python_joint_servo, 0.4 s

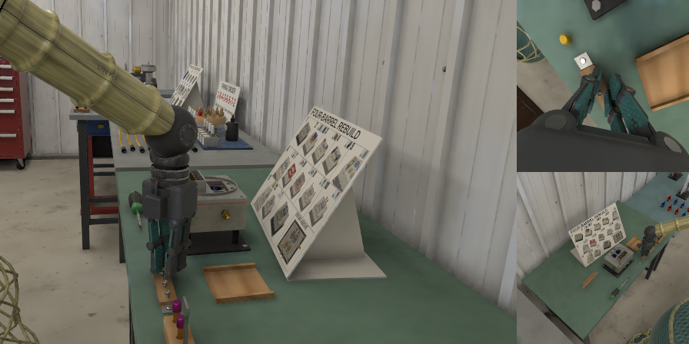R joints 118 32 48 110 -74 -59 -13, 690 -114 33, 0 0 -100, 98 -21 0, 17. Torso joints 588. Base. Camera 1010 -857 413, -21 94 -26, 97 24 6
arm.servo_j([2.056, 0.559, 0.836, 1.925, -1.297, -1.029, -0.222])
arm.gripper.move(0.017)
torso.move(0.588)
base.move(0.000, 0.000, 0.000)

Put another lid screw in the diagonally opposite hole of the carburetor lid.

arm.servo_j([2.057, 0.557, 0.837, 1.926, -1.296, -1.029, -0.221])
arm.gripper.move(0.000)
